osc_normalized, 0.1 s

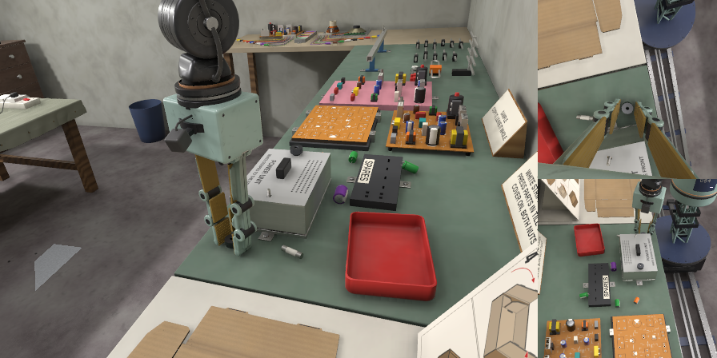R 470 -397 25, 0 0 -100, 38 93 0, 36. Camera -7 -659 417, 82 32 -48, 32 -94 -9

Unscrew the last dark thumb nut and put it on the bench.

[0.000, 0.000, 0.016, 0.000, 0.000, 0.000, 0.59]
